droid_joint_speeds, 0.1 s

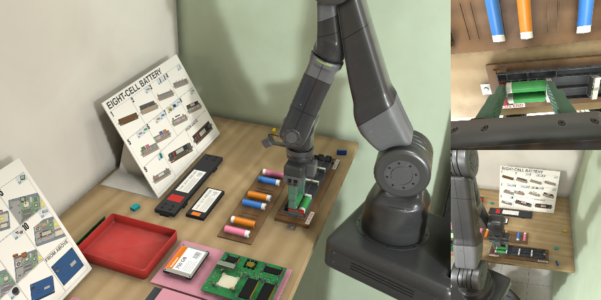R joints -18 32 130 0 18 2, 318 16 45, 0 0 -100, 29 -96 0, 64. Torso joints 456. Base. Camera -291 1043 842, 56 -67 -49, -77 -64 -1

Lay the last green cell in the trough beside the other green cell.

[0.00, 0.00, 0.00, 0.00, 0.00, 0.00, 0.28, 0.000, 0.000, 0.000, 0.00]
